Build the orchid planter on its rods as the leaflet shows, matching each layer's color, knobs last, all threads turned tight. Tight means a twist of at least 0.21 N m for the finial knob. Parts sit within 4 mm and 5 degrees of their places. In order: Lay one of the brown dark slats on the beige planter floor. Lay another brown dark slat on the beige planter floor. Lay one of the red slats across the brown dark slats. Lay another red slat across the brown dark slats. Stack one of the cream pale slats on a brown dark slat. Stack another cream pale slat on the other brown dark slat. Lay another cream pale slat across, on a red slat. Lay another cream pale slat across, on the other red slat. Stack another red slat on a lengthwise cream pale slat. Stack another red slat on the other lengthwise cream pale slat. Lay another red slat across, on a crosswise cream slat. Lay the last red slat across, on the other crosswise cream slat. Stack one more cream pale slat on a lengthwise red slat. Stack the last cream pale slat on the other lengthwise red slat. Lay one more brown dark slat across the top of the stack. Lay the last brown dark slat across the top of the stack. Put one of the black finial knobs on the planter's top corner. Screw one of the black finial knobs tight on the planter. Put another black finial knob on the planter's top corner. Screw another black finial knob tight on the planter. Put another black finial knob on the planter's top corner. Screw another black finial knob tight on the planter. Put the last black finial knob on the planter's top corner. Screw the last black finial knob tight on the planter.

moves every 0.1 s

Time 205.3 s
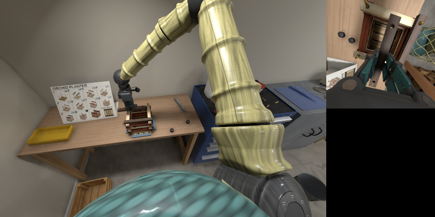C546 R447640395500600500515500401021e536505370 E473546

R515503530500499500500
R514505529
R510506521
R505505512
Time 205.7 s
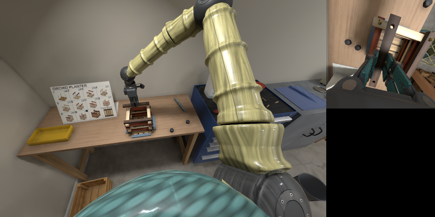C546 R452642404500600500516500401021e541510373 E473546

R502503504
hold
hold
R500500500
